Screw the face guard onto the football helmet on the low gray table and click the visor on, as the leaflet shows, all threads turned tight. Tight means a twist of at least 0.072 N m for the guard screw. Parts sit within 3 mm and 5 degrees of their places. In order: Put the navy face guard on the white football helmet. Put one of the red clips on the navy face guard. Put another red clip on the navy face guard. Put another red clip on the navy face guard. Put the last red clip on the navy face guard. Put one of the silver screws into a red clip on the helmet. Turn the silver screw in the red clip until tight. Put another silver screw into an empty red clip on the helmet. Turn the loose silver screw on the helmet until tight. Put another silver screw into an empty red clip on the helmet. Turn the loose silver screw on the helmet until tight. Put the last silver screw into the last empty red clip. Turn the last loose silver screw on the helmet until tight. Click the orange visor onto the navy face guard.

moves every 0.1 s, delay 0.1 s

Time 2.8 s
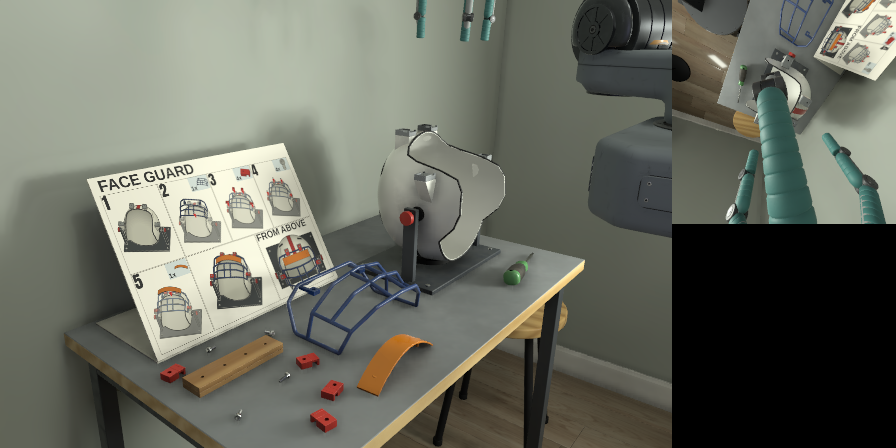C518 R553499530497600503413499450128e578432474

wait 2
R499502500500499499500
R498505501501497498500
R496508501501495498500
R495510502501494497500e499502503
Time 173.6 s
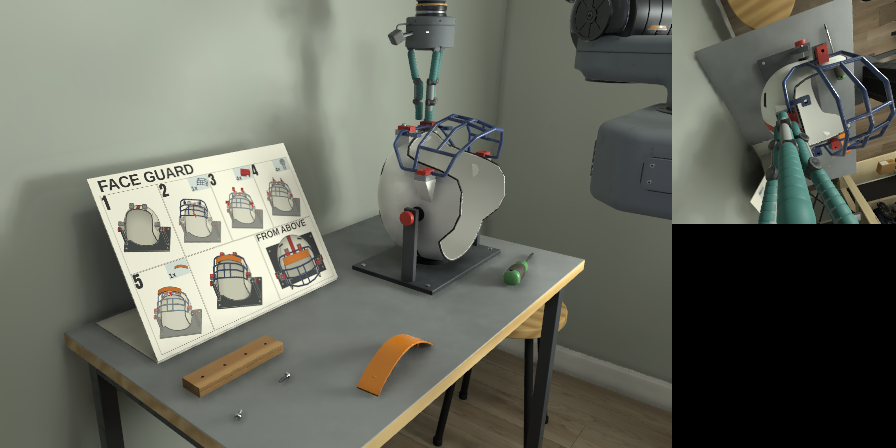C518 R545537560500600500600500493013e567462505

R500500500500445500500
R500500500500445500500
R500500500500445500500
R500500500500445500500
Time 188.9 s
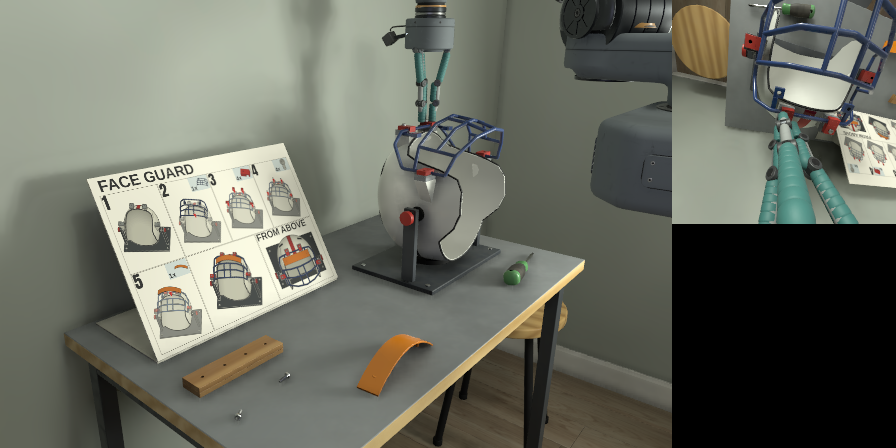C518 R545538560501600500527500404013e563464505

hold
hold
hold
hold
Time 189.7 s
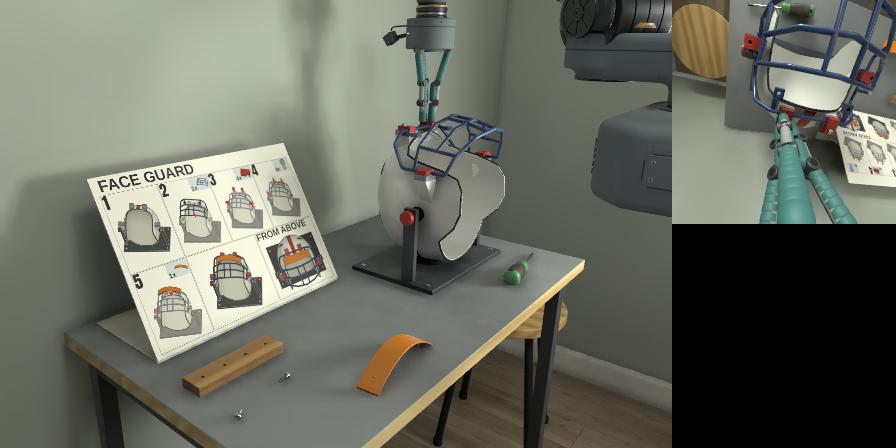C518 R545538560501600500527500404008e564464505

hold
R500500501500508500500
R500500501500516500500
R500500501500519500500
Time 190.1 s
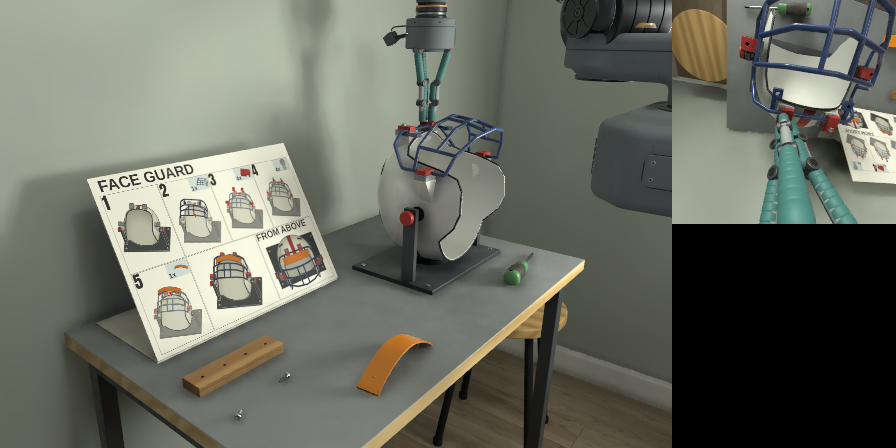C518 R545538560501600500516500401008e563464505

R500500500500498500500
hold
hold
hold
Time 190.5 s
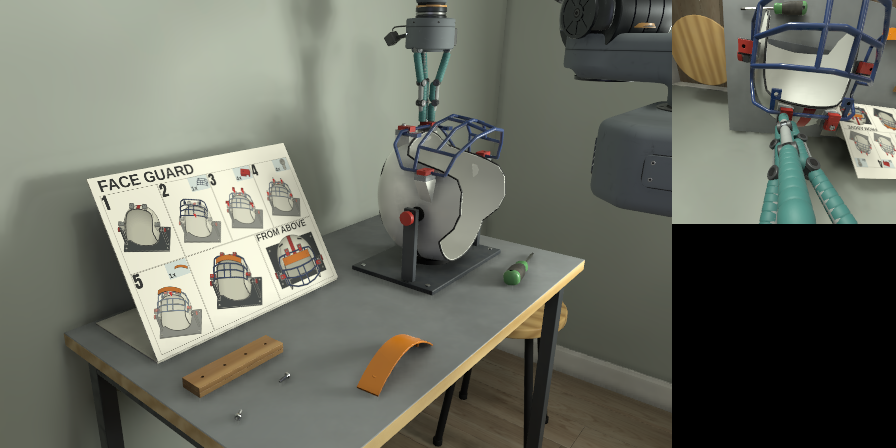C518 R545538560501600500518500402007e563464505

hold
R500500500500500500510
R500500500500500500506
hold
hold
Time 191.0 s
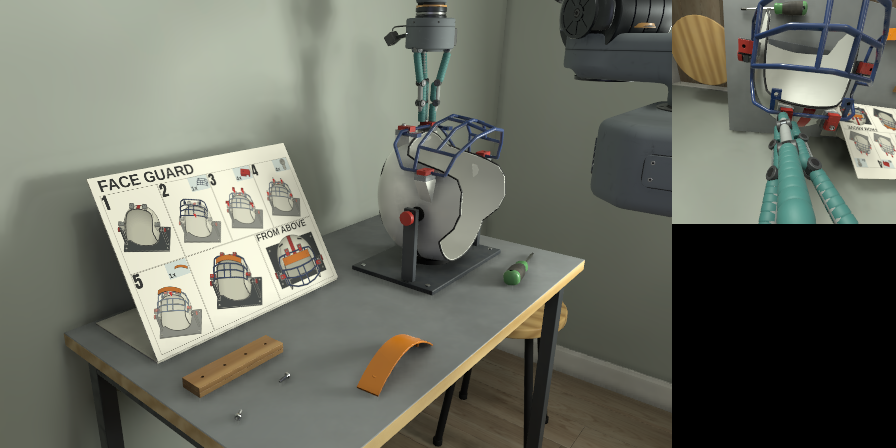C518 R545538560501600500518500402014e563464505

hold
R500498500
R500494500
R500494500
R500495500500500501500
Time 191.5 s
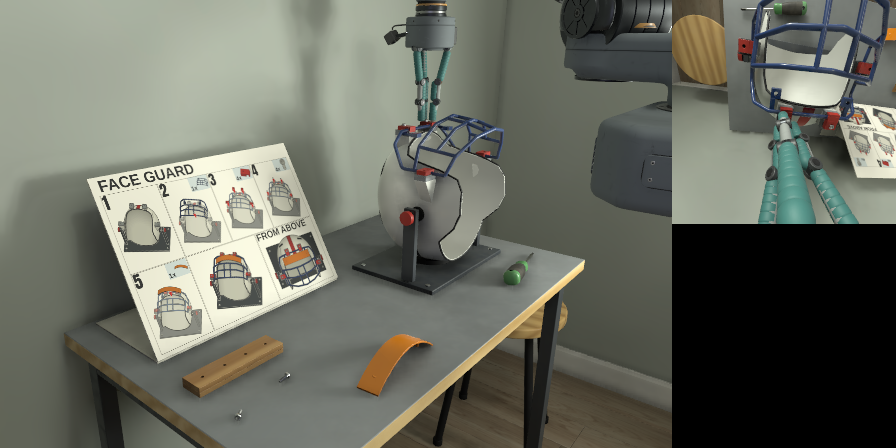C518 R545537560501600500518500402014e564464505

R499491498501498501500
R497484495501495500500
R491476484502487500500
R485472472503478500507
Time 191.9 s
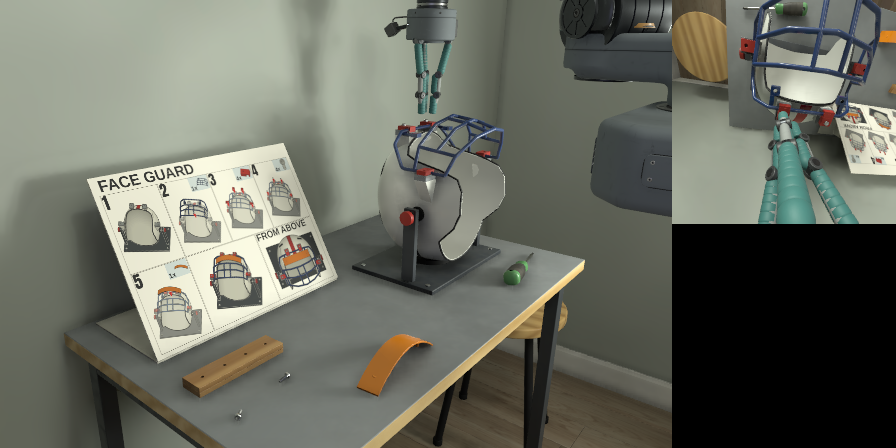C518 R544531558500600501524501403014e563457500

R478476459505471500500
R474485451506467500500
R472495447505465499500
R472501445503462498500
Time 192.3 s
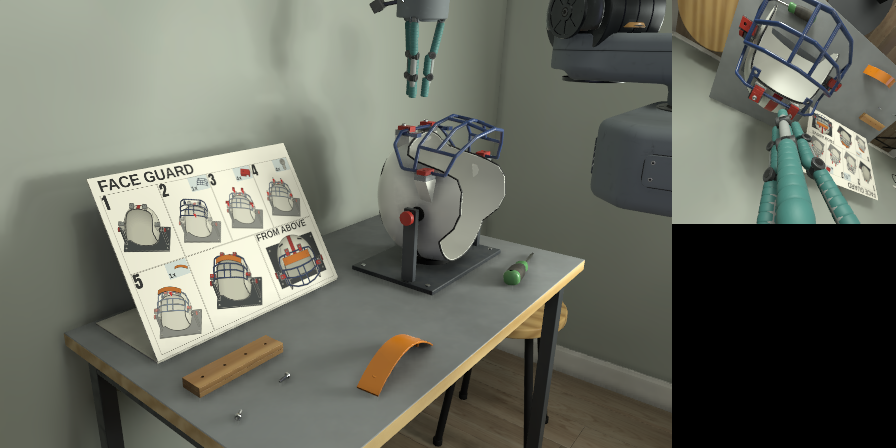C518 R533523537496599510569509428021e557437478

R472505443502460497500
R471508443501459497500
R470509442501457496500
R471510443501456496500
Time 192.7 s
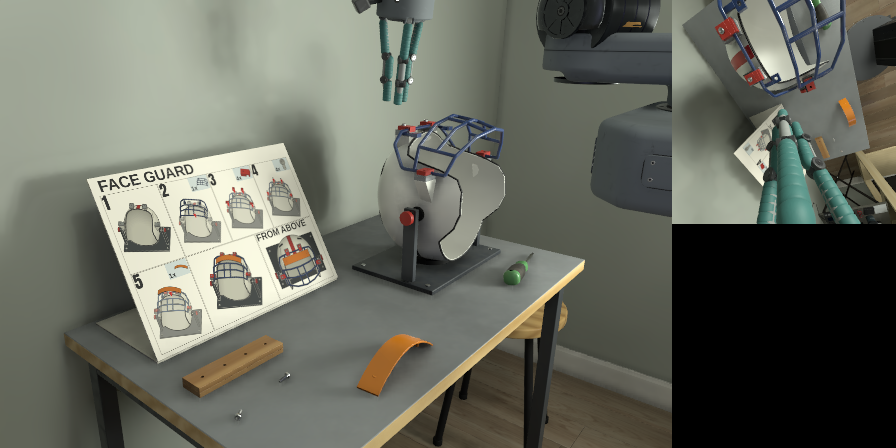C518 R522525516495599511597508475021e553429460

R472512444500455496500
R472512445500455497500
R472512445501454497500
R472513445502454497500
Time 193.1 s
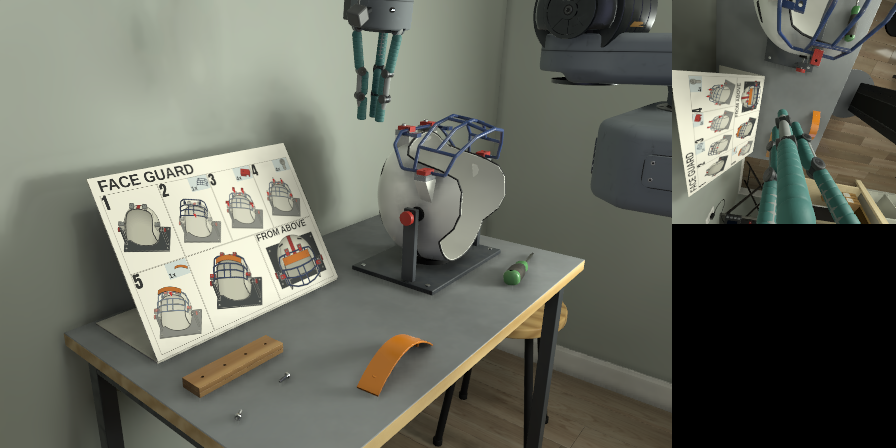C518 R507531488493599508586501551021e548427448

R472514446502454498500
R473516446501454498500
R474518448501454498500
R474519449502454498500
